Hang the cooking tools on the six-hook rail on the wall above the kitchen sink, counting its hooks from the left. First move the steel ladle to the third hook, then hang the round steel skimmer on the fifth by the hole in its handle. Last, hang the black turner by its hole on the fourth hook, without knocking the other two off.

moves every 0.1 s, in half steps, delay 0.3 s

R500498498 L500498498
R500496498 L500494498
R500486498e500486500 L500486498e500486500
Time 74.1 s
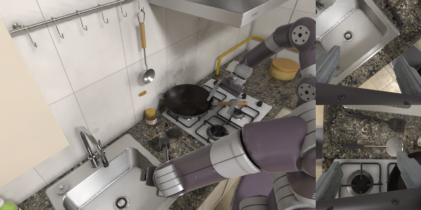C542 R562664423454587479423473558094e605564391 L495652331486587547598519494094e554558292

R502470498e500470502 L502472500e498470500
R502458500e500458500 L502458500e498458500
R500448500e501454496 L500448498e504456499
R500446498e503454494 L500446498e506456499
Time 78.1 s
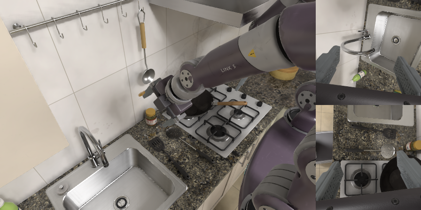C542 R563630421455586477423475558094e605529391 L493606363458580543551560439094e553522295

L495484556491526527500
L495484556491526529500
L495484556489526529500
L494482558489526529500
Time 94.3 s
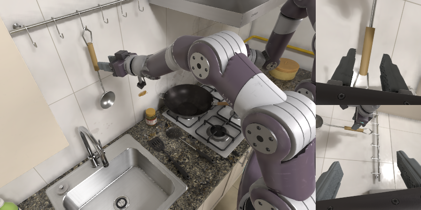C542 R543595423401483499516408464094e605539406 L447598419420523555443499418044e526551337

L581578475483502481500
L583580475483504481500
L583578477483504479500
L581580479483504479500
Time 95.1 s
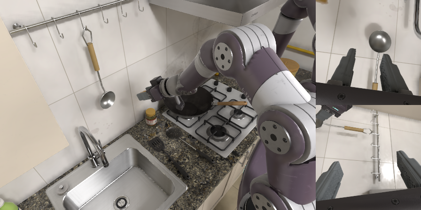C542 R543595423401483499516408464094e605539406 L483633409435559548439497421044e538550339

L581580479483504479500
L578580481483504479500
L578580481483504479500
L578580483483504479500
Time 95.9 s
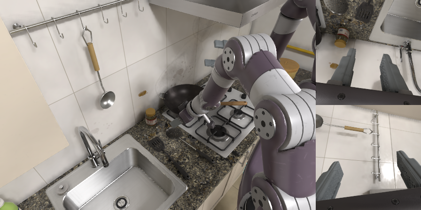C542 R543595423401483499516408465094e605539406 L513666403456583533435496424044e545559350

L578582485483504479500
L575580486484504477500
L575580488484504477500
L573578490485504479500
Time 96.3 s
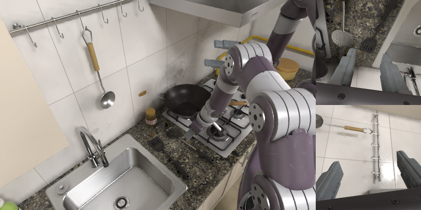C542 R543595423401483499516408465094e605539406 L530684400470593523433496426044e550568359

L569576489485504479500
L562572490485504481500
L558566491487504482500
L548552492490502484500
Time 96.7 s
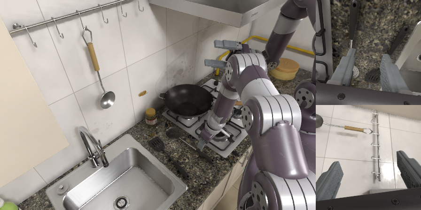C542 R543595423401483499516408465094e605539405 L545701399485598512430498428044e555580368

L534534493494502489500
L519516495497502493500
hold
hold
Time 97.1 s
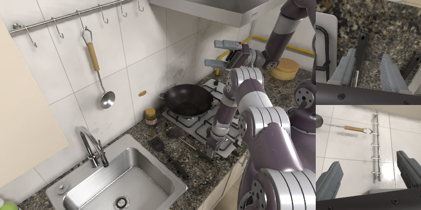C542 R543595423401483499516408465094e605539405 L557715397497600502429499430044e559594372

hold
hold
hold
L498498498
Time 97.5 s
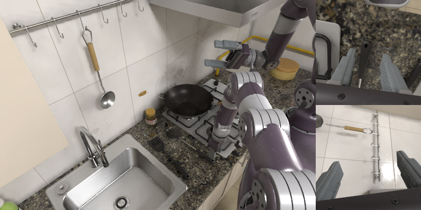C542 R543595423401483499516408465094e605539405 L560717397500600500428500430044e559596372

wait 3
L488504512502498502478
L471512530505498505500
L454522547511500510500
L441526561514500512500
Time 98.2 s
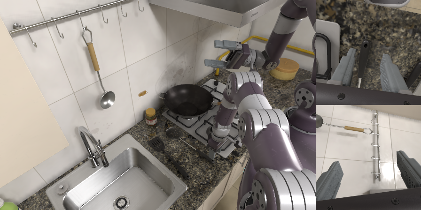C542 R543595423401483499516408465094e605539405 L559717397500600500428500430044e559596372

L434528566514500512500
L434530568514498514500
L443532560512498512500
L454532547511500510500
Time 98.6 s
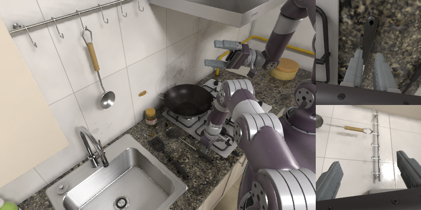C542 R543595423401483499516408465094e605539405 L547723411492599508429500430022e553606372

L471530530
L483526515
L491514505
hold
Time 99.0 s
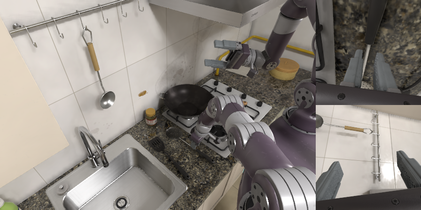C542 R543595423401483499516408465094e605539405 L538729421486598514429499430022e550617370

L500498498
hold
hold
hold
hold
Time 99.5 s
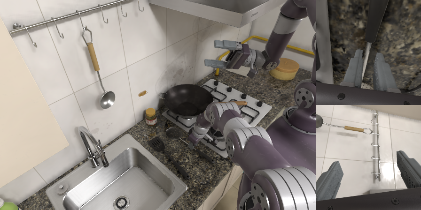C542 R543595423401483499516408465094e605539405 L536732422485598514429500430022e549624369

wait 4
L501502496
L501506496
L501508496
L500508498
L500508498
L501508496
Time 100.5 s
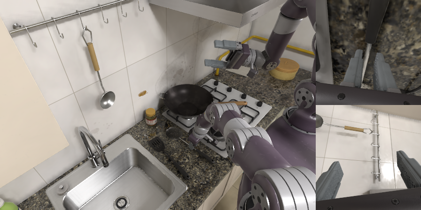C542 R543595423401483499516408465094e605539405 L536733422485598514429500430022e549625369

L500498498
hold
hold
hold
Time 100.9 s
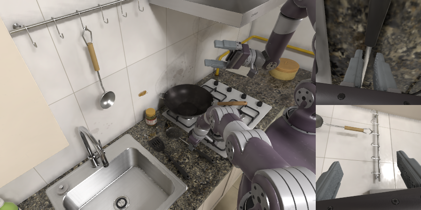C542 R543595423401483499516408465094e605539405 L536735422485598514429500430022e549628368

hold
L501498496500500500478
hold
L501496496
L500496498
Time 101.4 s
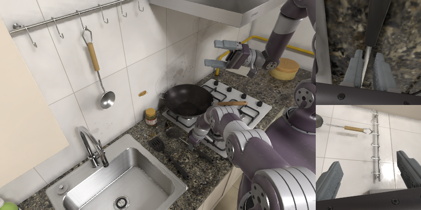C542 R543595423401483499516408465094e605539405 L536735422485598514429500430022e549627368

hold
hold
hold
hold
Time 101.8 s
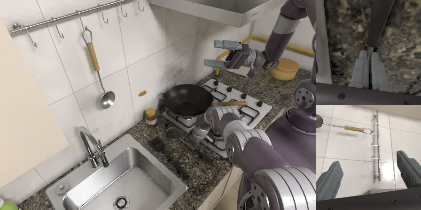C542 R543595423401483499516408465094e605539405 L536735422485598514429500430008e549627368

hold
L501496496
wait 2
L503496496
L514496486495500495500
L527496474488500488500
L540500456481500481500
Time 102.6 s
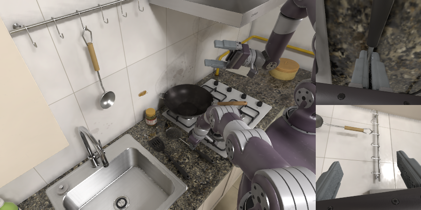C542 R543595423401483499516408465094e605539405 L536735422485598514429500430008e549627368

L550502441474500473500
L555498436471498469500
L558498433467498468500
L554500434467500468500
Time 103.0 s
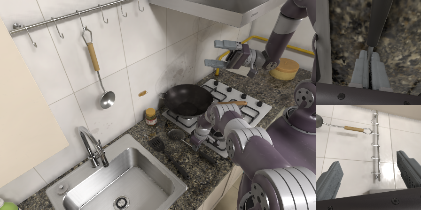C542 R543595423401483499516408464094e605539405 L541734418492599508429500430008e550625369

L548500441470500471500
L536498453479500478500
L526496466486500486500
L513484482
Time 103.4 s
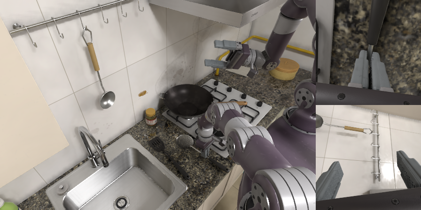C542 R543595423401483499516408465094e605539406 L553734406511599489429500429009e550624369

L503470492500500500500
L498458502507500507500
L498452502509500510500
L498458500507500507500
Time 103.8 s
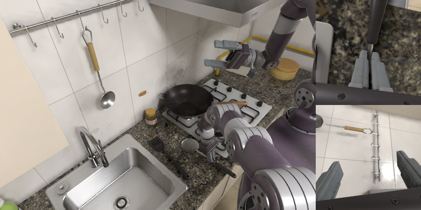C542 R543595423401483499516408465094e605539405 L558733400521596479429500429008e550625369

L500470498503500505500
L501484496502500502500
hold
hold
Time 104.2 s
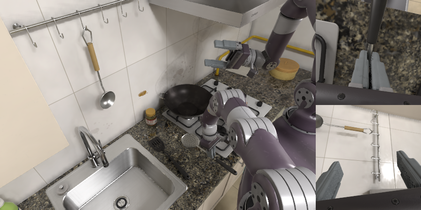C542 R543595423401483499516408465094e605539405 L558724400515598485429500429008e551610372

hold
hold
L500498498
hold
L500500498
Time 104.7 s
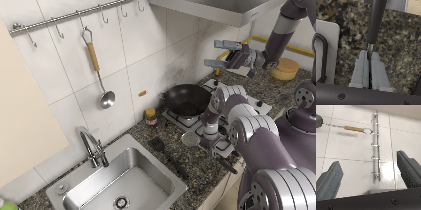C542 R543595423401483499516408465094e605539405 L558723400515598485429500429008e551609372

hold
L500498498
hold
L498494498500502500500
L488482496502508502500
L477468494506516503500
L465452492510524504500
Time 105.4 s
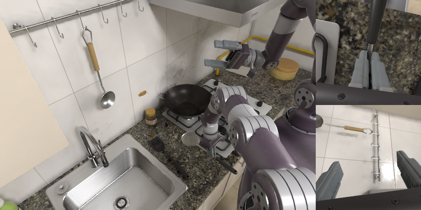C542 R543595423401483499516408465094e605539405 L558723400515598485429500429008e551609372

L455438490510532504500
L449432490509536506500
L447430491509536506500
L449430491509536506500
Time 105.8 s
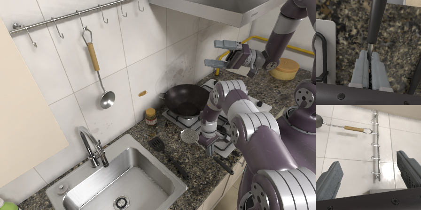C542 R543595424401483499516408465094e605539405 L553717400512599488422501438008e549602372

L451432492509538506500
L453434492509538508500
L454432494509538508500
L456434497507536507500
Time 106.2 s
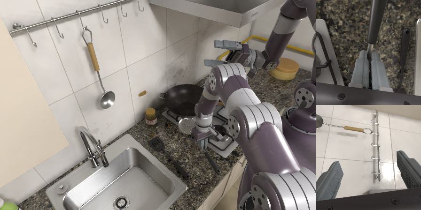C542 R543595423401483499516408465094e605539406 L542703398505600493408502460008e544586369

L456434497507536507500
L458436497507536509500
L462438500507538509500
L464438500506538511500
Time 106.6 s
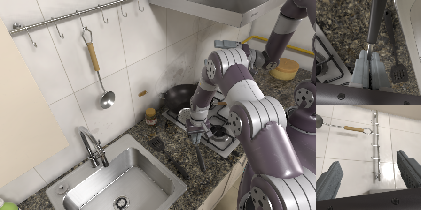C542 R543595423401483499516408465094e605539406 L533690397499600499401499487008e540573365

L463438502506536511500
L465438502504536511500
L467440503504536511500
L469440505504536513500
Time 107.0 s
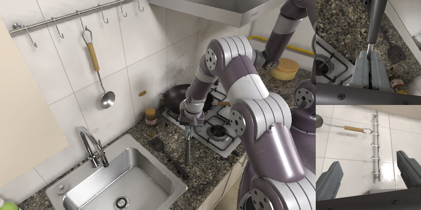C542 R543595423401483499516408465094e605539406 L524677397493600505401493514008e538562359

L469440505504534513500
L471440505504534513500
L472440508504536513500
L474440508502536514500
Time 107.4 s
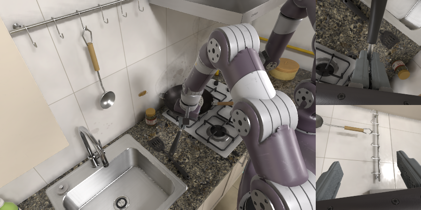C542 R543595423401483499516408465094e605539406 L517664398487599511410484540008e537553353

L474440508502536514500
L474442508502534514500
L476442510501534516500
L478440513499534516500
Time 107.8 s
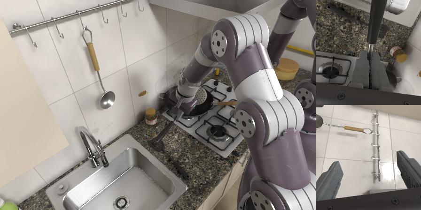C542 R543595423401483499516408465094e605539406 L510651401480596518428473564008e537545345

L480440513499534516500
L480440513499534518500
L480442513499532518500
L482440513499532518500
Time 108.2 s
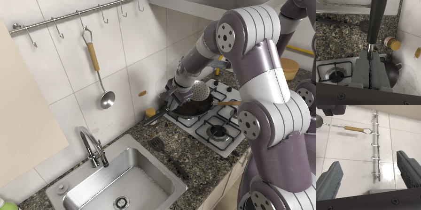C542 R543595423401483499516408465094e605539406 L506640403476594523447467578008e538541341

L481440515499534518500
L483440515497534520500
L485442516497532520500
L485440518497530520500
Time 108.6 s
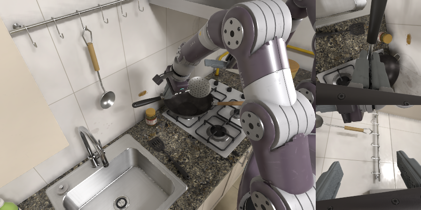C542 R543595423401483499516408465094e605539406 L502628406470591529472463589008e539537337

L487440518496530522500
L487440518496532522500
L489440520496532522500
L489442520496530522500
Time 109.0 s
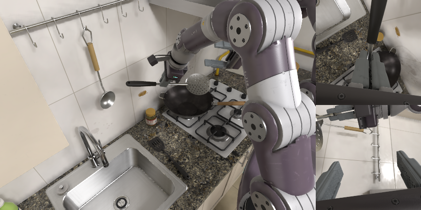C542 R543595423401483499516408465094e605539406 L498616410465587534500464593008e540535334

L490440521494530523500
L490442521494530523500
L492440523494530523500
L494440525494528523500
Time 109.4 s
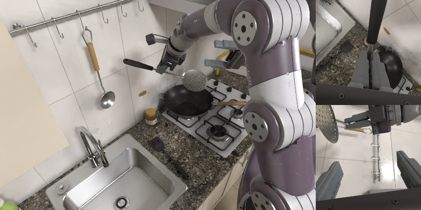C542 R543595423401483499516408465094e605539406 L496604415460582540528469591008e541534332

L494440525494528525500
L494440523494528525500
L494442523492526523500
L492448525492522521500
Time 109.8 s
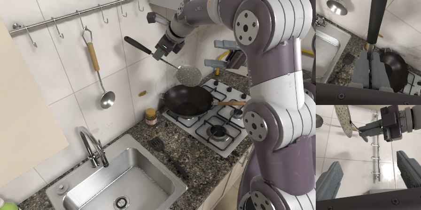C542 R543595423401483499516408465094e605539406 L494592421455577545551481584008e542533332

L488456526493520515500
L479470527495512505500
L473482526496504499500
L479492517496500497500
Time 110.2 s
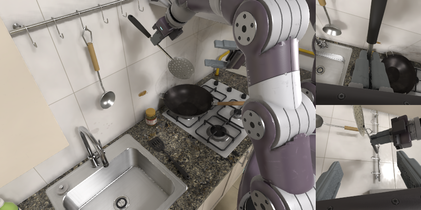C542 R543595423401483499516408464094e605539406 L492580427452572549568496573008e542535334

L489496506
hold
hold
hold
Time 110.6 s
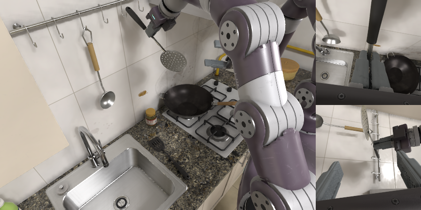C542 R543596424401483499516408465094e605539406 L488576433453574549572500569008e538541341

hold
hold
hold
hold
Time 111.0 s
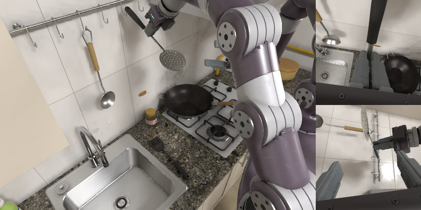C542 R543595423401483499516408464094e605539405 L487576433453574549572500569008e538541341

hold
L501496494
hold
hold
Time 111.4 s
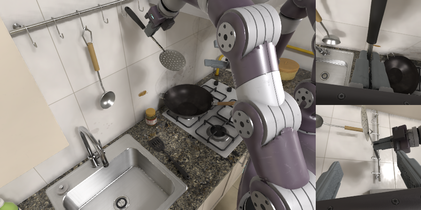C542 R543595424401483499516408465094e605539406 L487576433453574549572500569008e538541341

hold
L499498496
L494500497
L492502499
L492502499
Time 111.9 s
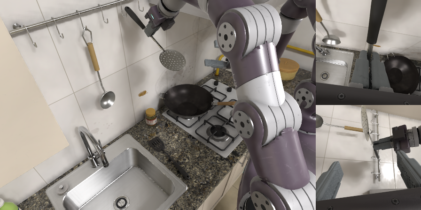C542 R543595423401483499516408465094e605539406 L487576433453574549572500569008e538541341

L494504497
L499506496
L501506496
L501506496
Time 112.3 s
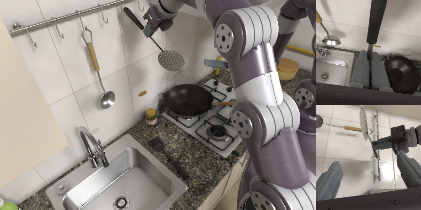C542 R543595423401483499516408465094e605539406 L486577434453574549572500569008e537542342

L498508498
L498508498
L499508496
L499508496
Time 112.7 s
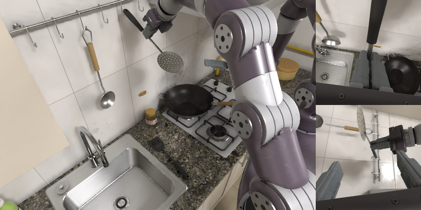C542 R543595423401483499516408465094e605539406 L485579434453574549572500569008e537542342

L499508496
L500508498
L500504498
hold
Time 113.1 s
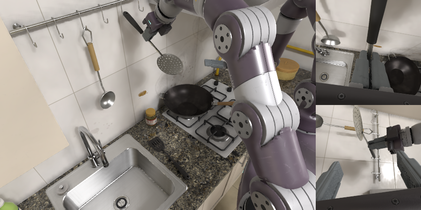C542 R543595423401483499516408465094e605539406 L485581434453574549572500569008e537542342

L501498494
hold
hold
L496504499505500505500
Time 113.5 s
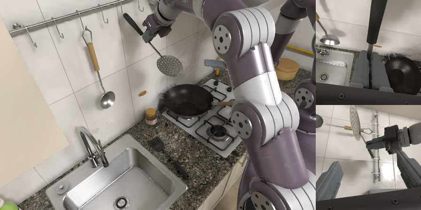C542 R543595423401483499516408465094e605539406 L485583435453574549572500569008e536543343

L491514507512500512500
L484524512519500519500
L482528513525500522500
L481528515527500523500
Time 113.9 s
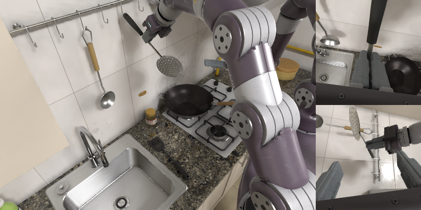C542 R543595423401483499516408465094e605539406 L484583435452573550572500569008e537542342

L479528517525500522500
L476528520524500524500
L476528522524500524500
L476524522526502525500
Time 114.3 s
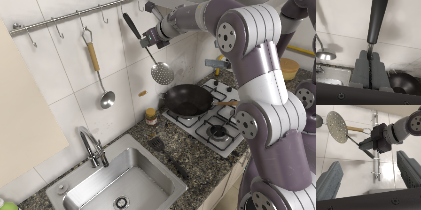C542 R544595423401483499516408464094e605539406 L481589438442555560572500570008e537542342

L476520522528502525500
L474518524528500525500
L474514524526500525500
L471512526526500525500
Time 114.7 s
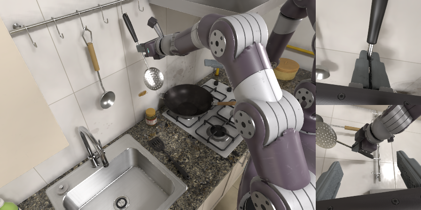C542 R543596424401483499516408465094e605539406 L475596444434532568572501570008e535547347

L469510525528500527500
L472506524526500525500
L474504522523500522500
L479500515517500517500
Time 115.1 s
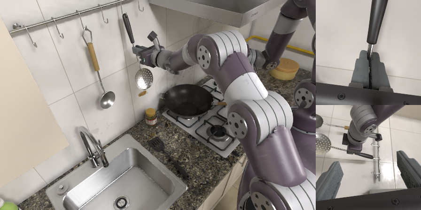C542 R543595423401483499516408464094e605539405 L469600450431507572572500569008e531560355

L487498506512500512500
L494496499
L499496496504498503500
hold
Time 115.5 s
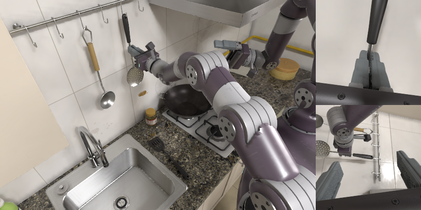C542 R543596424401483499516408465094e605539405 L464601456432484572573500569008e527575361

hold
hold
hold
Le502518488
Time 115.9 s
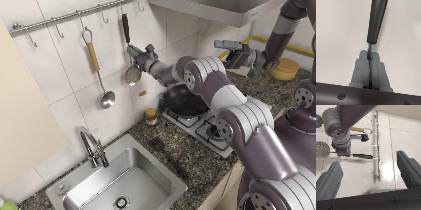C542 R543595423401483499516408464094e605539405 L463601457432481571572500569008e526578362

L501494496
Le502516488
Le502516488
Le502516488
Le502518488
hold
